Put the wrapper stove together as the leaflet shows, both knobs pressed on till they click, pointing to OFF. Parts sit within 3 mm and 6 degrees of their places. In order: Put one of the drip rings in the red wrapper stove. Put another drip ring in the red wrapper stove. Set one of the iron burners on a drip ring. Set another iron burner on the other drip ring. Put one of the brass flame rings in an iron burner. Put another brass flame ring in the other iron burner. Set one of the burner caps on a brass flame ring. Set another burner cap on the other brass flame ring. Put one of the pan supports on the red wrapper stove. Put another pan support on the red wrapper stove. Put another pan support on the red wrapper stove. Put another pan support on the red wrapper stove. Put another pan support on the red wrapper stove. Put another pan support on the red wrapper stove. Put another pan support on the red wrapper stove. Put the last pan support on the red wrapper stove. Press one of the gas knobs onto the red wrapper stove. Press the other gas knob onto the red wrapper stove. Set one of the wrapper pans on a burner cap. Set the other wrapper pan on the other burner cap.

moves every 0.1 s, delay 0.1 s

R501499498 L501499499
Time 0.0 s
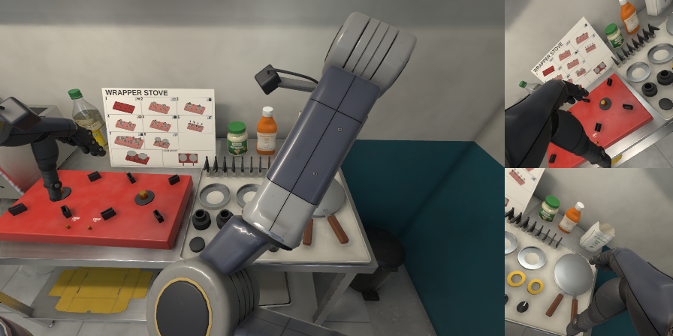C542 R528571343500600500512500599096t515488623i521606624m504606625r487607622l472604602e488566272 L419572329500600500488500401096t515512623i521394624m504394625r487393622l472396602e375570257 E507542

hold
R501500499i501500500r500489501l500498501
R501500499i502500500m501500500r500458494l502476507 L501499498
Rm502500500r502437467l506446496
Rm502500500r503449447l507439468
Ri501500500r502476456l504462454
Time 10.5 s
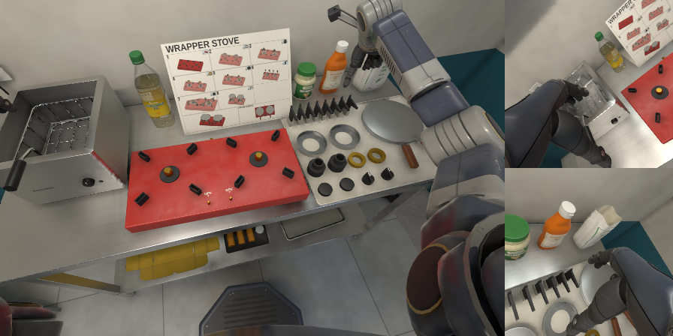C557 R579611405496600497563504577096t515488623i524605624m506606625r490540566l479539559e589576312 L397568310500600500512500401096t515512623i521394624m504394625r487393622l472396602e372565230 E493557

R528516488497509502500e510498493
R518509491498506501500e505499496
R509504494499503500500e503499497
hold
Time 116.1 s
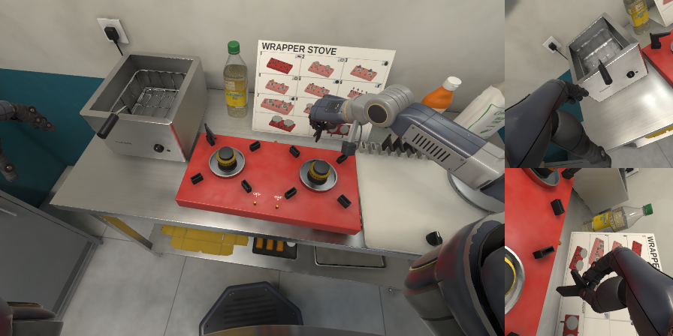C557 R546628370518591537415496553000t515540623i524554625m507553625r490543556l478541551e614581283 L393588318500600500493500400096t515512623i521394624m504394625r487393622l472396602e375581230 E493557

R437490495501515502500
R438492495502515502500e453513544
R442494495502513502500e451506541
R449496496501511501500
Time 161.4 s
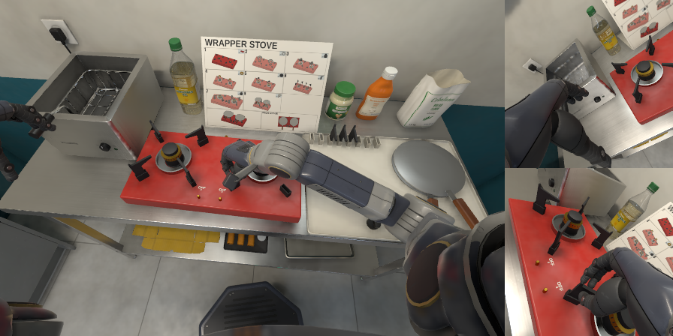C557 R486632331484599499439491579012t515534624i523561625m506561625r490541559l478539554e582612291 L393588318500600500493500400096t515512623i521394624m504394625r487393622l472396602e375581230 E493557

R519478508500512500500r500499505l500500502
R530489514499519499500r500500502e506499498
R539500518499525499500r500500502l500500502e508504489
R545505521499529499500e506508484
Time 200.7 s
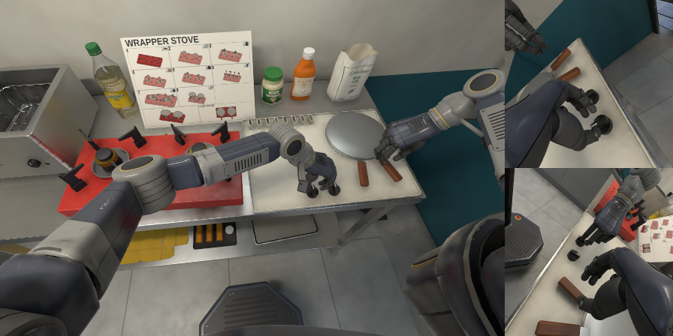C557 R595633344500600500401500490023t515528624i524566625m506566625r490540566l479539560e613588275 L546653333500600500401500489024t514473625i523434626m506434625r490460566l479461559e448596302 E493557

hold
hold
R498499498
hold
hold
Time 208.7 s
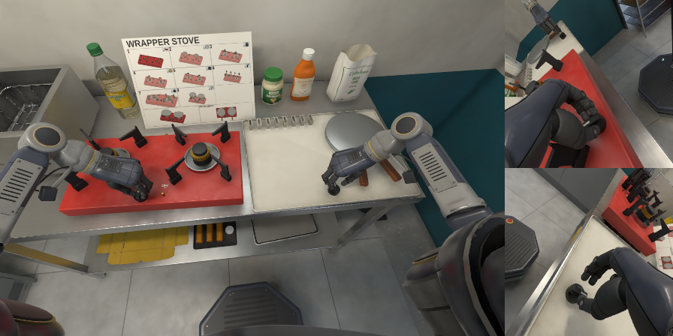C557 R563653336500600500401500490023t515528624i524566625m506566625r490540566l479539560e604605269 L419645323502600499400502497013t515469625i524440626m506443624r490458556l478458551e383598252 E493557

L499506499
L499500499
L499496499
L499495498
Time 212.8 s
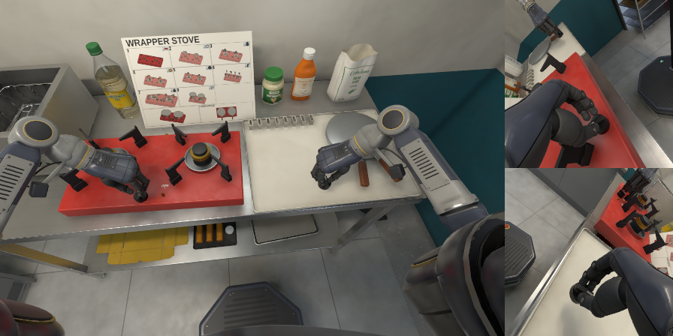C557 R548645334500600500401500488008t515532624i524555625m506554625r490542557l478542551e603605271 L419639322502600498400502498011t515465624i524439626m507440625r490457556l478458551e383595251 E493557

R439480494e486499530 L461465484i500498500r500500504l501502505e487479488
R438480493e483497534 L454468481r500501503l501501504e488479486
R439480493e479495537 L454472481t500501500r500502506l501502504e488474486
R439479494e474493539 L460475483l501501503e488470488
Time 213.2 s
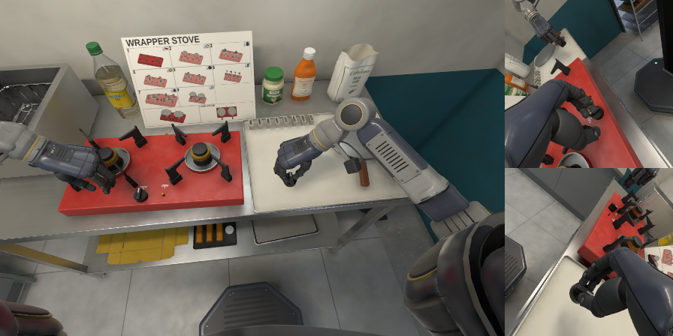C557 R521636331500600500401500488008t515532624i524555625m506554625r490542556l478542551e598604284 L403624316502600498400502497021t515471624i524435626m507435625r490458560l478460555e377587245 E493557

R440480494e470490540 L471481487r500501504e490472492
R440481493e466488539 L481488491r500500502l501500502e493478495
R439485494e460487537 L491494496r500500502e497487498
R438491494e456488532 Ll500500501
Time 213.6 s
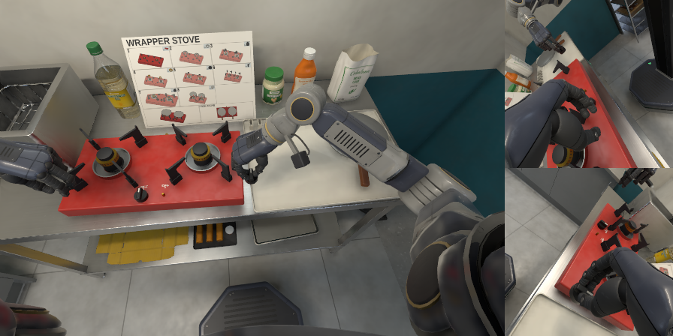C557 R497628329500600500401500488008t515532624i524555625m506554625r490542556l478542551e585600302 L390616310502600498400502498022t515471624i524435626m507435625r490459565l479462558e373575240 E493557

R438502494500501501500e453492525 Ll500499501
R439511494e451496518
R440515494500500501500e449497513
R441517495e448496508
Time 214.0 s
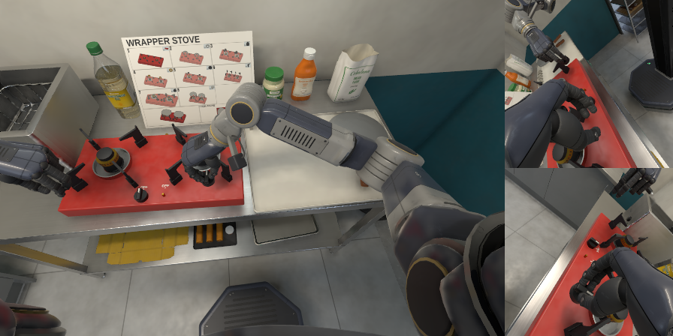C557 R465628326500600499401500489008t515532624i524555625m506554625r490542556l478542551e564596314 L388615310502600498400502498022t515471624i524435626m507435625r490459566l479461559e373574240 E493557

R445518495e451496503
R452518496e456496500
R466516497e468498497
R481513499
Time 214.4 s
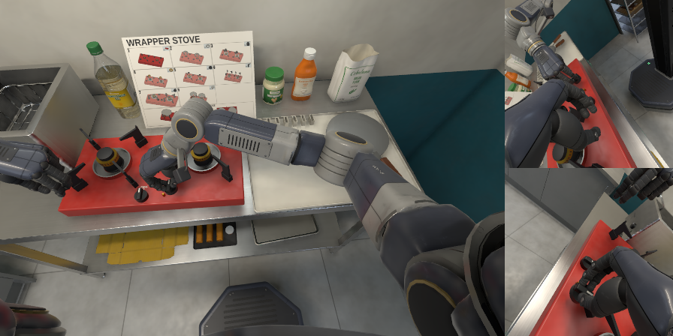C557 R440635324500600499401500488008t515532624i524555625m506554625r490542556l478542551e542593316 L388615310502600498400502498022t515471624i524435626m507435625r490459566l479461559e373574240 E493557

R493508500
hold
hold
hold
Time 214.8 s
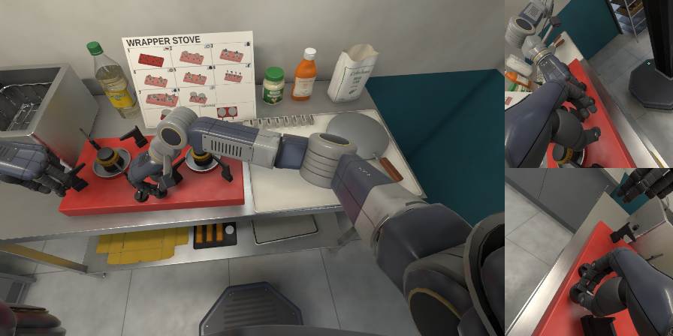C557 R435639323500600499401500488008t515532624i524555625m506554625r490542556l478542551e536594315 L389615310502600498400502498022t515471624i524435626m507435625r490459566l479461559e373574240 E493557

hold
hold
R502499500t500510497m500495497r500501500
R503499500
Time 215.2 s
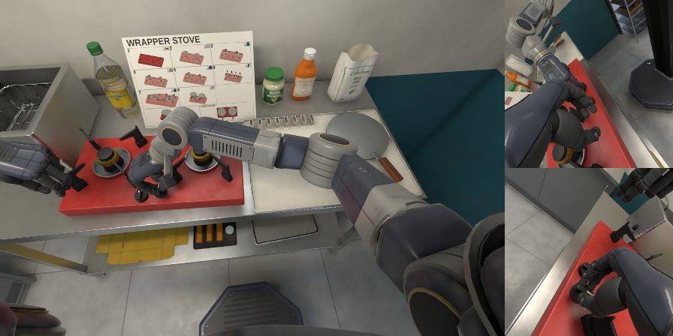C557 R435639323499600499401499489008t515532624i524555625m506554625r490542556l478542551e537594315 L389615310502600498400502498022t515471624i524435626m507435625r490459566l479461559e373574240 E493557

hold
hold
hold
R501502499499501500500
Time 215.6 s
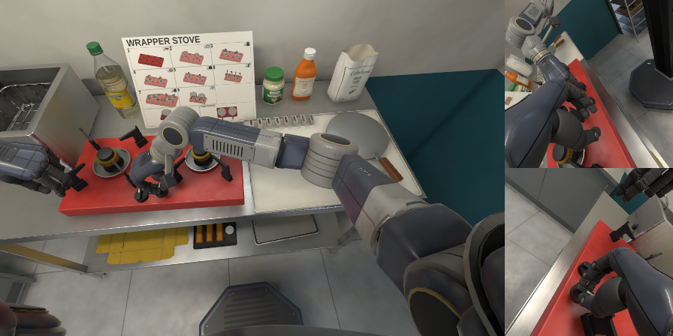C557 R435639324499600499401499489008t515532624i524555625m507554625r490543556l478542551e537594315 L389615310502600498400502498022t515471624i524435626m507435625r490459566l479461559e373574240 E493557

R501504499498501500500
R501506499
R501508499
R502510499
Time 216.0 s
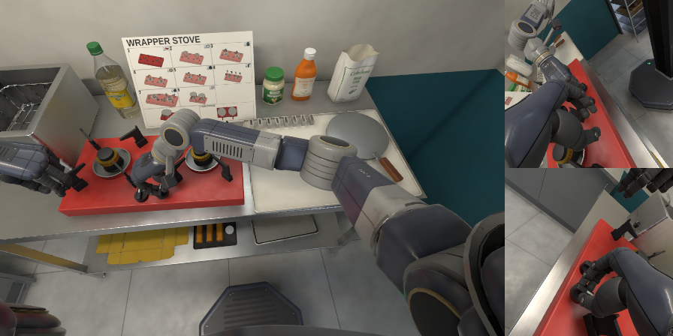C557 R435641324500600497401499490008t515532624i524555625m507554625r490543556l478542551e537595314 L389615310502600498400502498022t515471624i524435626m507435625r490459566l479461559e373574240 E493557

R502510499
R501511499
R501512499
R502515499
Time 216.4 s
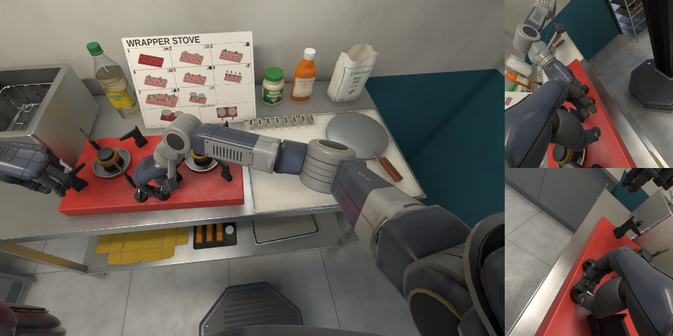C557 R434644324499600497401499490008t515531624i524554625m507554624r490543556l478542551e536596314 L388615310502600498400502498022t515471624i524435626m507435625r490459566l479461559e373574240 E493557

R502516499
R502512499
R502506499
R502501499
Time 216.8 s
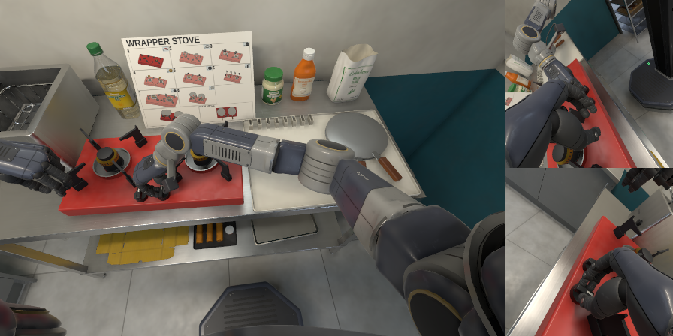C557 R434645324499600497401499490008t515531624i524554625m507554624r490543556l478542551e535596314 L388615310502600498400502498022t515471624i524435626m507435625r490459566l479461559e373574241 E493557

R502496499
R502495499
R502495498
hold
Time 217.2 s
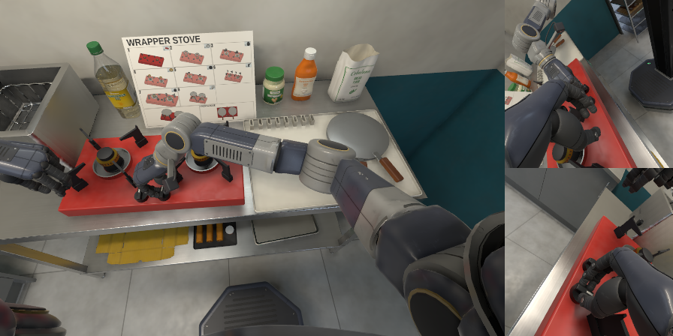C557 R435644323500600497401500489008t515531624i524555625m507554625r490543556l478542551e537596313 L389615310502600498400502498022t515471624i524435626m507435625r490459566l479461559e374574240 E493557

hold
Rt501508498m499496498
Rt500503500i500498500m500499500
Rt500499500i500501500m500501500
Rt500498500i500502500m500502500
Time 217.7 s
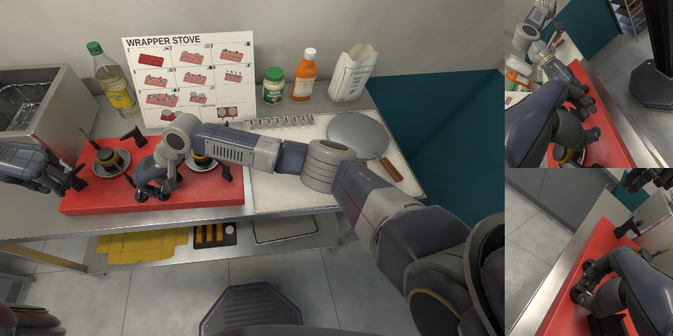C557 R435644323499600497401499490009t514531625i524555626m506555625r490543556l478542551e537596313 L389615310502600498400502498022t515471624i524435626m507435625r490459566l479461559e374574239 E493557

Rt500497499i500504499m500503499
Rt500496500i500505500m500504500
Ri500508500m500509500r500498503l500498504
Rt501500500r500497504l500499503
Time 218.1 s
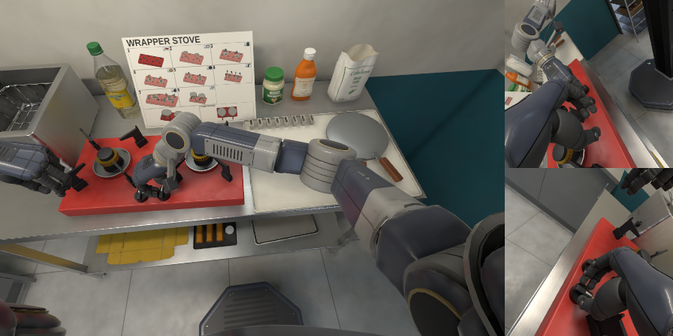C557 R435643324499600497401499489017t514527624i524560625m506559625r490543556l478542551e537596314 L389615310502600498400502498022t515471624i524435626m507435625r490459566l479461559e373574240 E493557

Rr500498506l501498506
Rl501499504
R502498499l500500503
R501493499r500500502l500500502e499494504
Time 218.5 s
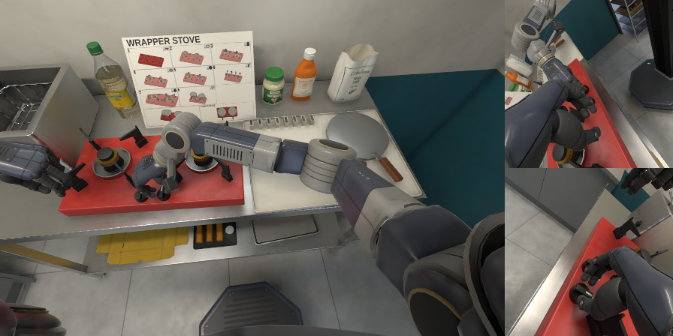C557 R435643323500600497401499489022t515528624i524565625m506565625r490540562l479539556e537596313 L389615310502600498400502498022t515471624i524435626m507435625r490459566l479461559e373574240 E493557

R501487500r500500502
R501481499r500500502
R501477499r500500502l501500501
R502481499
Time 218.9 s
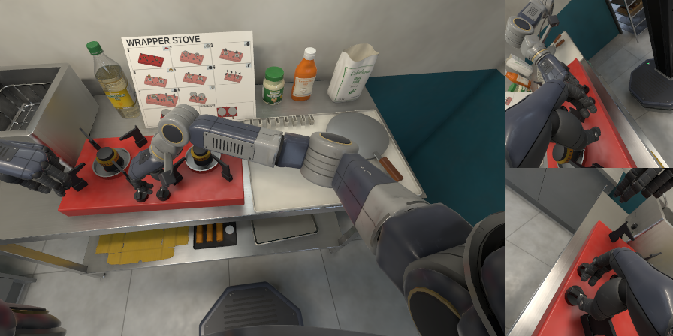C557 R435637323499600497401499489022t515528624i524565625m506565625r490540565l478539558e537593315 L389615310502600498400502498022t515471624i524435626m507435625r490459566l479461559e373574240 E493557

R501486499
R501493499l500500501
R501497499
hold
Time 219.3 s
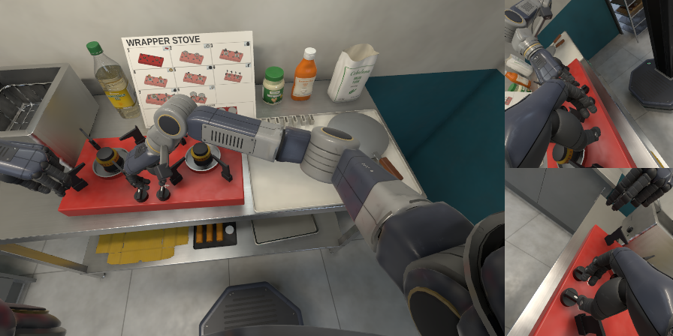C557 R435632324500600497401499489022t515528624i524565625m506565625r490540566l479539560e537591316 L389615310502600498400502498022t515471624i524435626m507435625r490459566l479461559e373574240 E493557

hold
B500497501
B499488505
B497475512
B496463518
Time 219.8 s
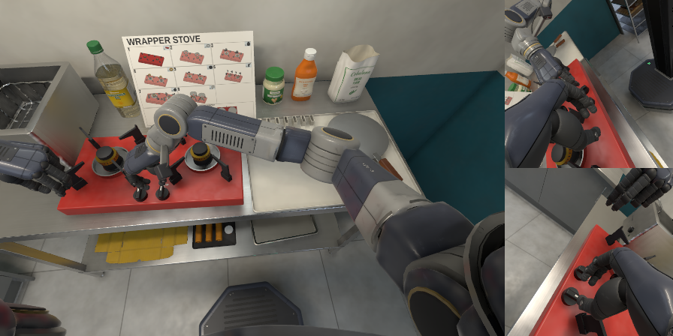C557 R436632324500600497401500489022t515528624i524565625m506565625r490540566l479539560e538591317 L389615310502600498400502498022t515471624i524435626m507435625r490459566l479461559e375574240 E493557

B496453521
B495445524
L502499499 B495441527
B495439529
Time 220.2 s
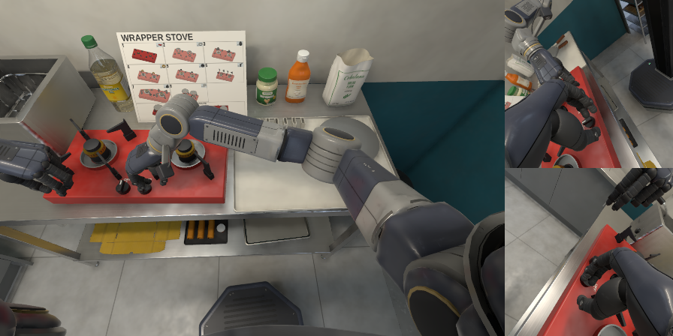C557 R436632324499600497401499490022t515528624i524565625m506565625r490540566l479539560e535591316 L389615310502600498400502498022t515471624i524435626m507435625r490459566l479461559e370574241 E493557

B495440528
B495444526
B496451523
B497460520
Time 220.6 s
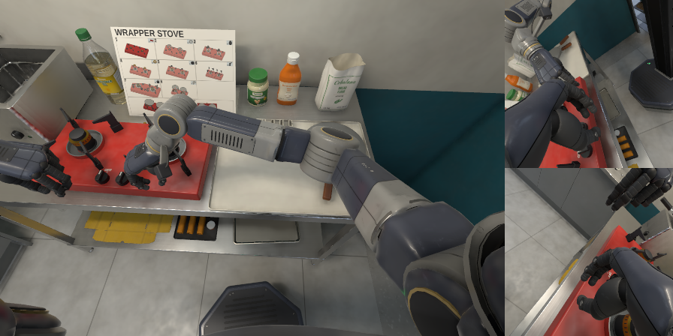C557 R435632324499600497401499489022t515528624i524565625m506565625r490540566l479539560e534591316 L388615310502600498400502498022t515471624i524435626m507435625r490459566l479461559e370574241 E493557

B497470514
B498482508
hold
hold
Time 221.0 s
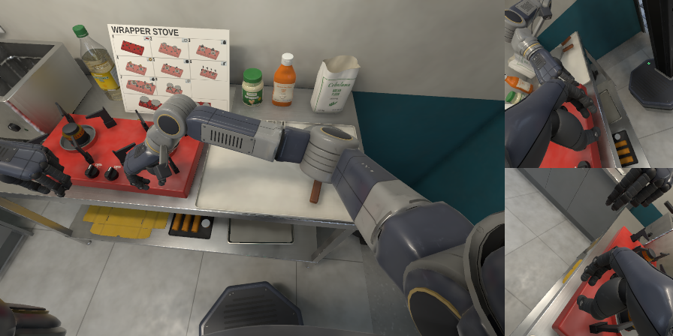C557 R434632324499600497401499489022t515528624i524565625m506565625r490540566l479539560e534591316 L388615310502600498400501498022t515471624i524435626m507435625r490459566l479461559e371574240 E493557

R508501500t500498500i500503500m500503500 L507502499t500501500i500499500m500498500 B500500500
R523502501t500493500i500507500m500507500 L522503500501500500500t500504500i500496500m500495500
R543503503 L541504502502499501500
R557504505e545513495 L553505503502499501500e503511499
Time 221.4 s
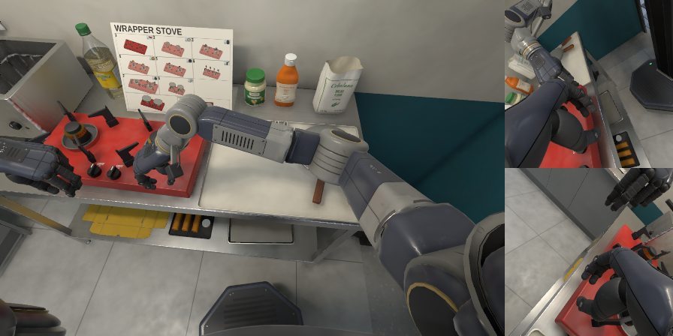C557 R443633324500600498401500489030t515524624i524569625m506570625r490540566l479539560e543593316 L396616310502600499400502497027t515474624i524433626m507432625r490459566l479461559e375576239 E493557

R561506506500499500500e549513490 L558507503502499500500e503511502
R562508506e549514485 L560509503502499500500e505514506
R562508506500499499500e549513480 L560510503503498500500e506514511
R563507507e546511476 L560510503e506513515
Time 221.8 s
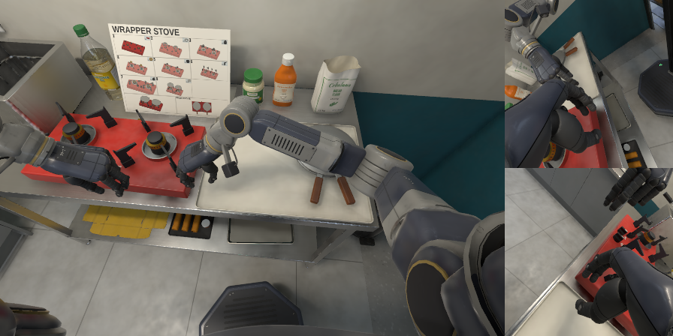C557 R468636328499600498401499489036t515521624i524572625m506572625r490540566l479539560e563599311 L420620312501600502400501496030t515475624i524431626m507430625r490459566l479461559e375581240 E493557

R565507507500499499500e543510473 L562509503503499499500e507512521
R566508507500498499500e540508470 L563509504503499500500e508511526
R566508507e536505469 L563509504503499500500e510509531
R565507507500499499500e532503469 L562509504503498500500e512508535
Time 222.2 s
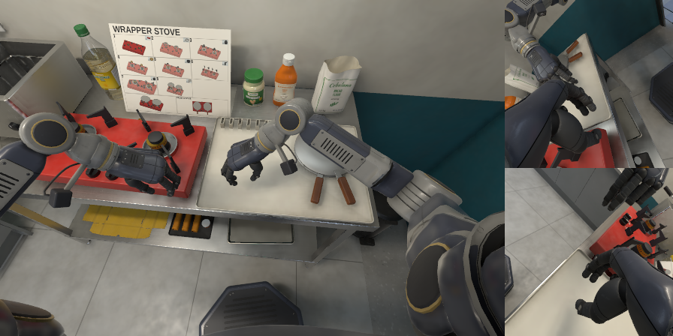C557 R497639331499600499401499487036t515521624i524572625m506572625r490540566l479539560e583605299 L447625315500600506400501494030t515475624i524431626m507430625r490459566l479461559e378587249 E493557

R565507506500499499500e529502470 L561510503503498500500e515508539
R565507506e525499472 L561510503e520508542
R565508507500499499500e522497475 L561509504503499500500e526507544
R565508508e519495479 L561510504503498500500e531507544
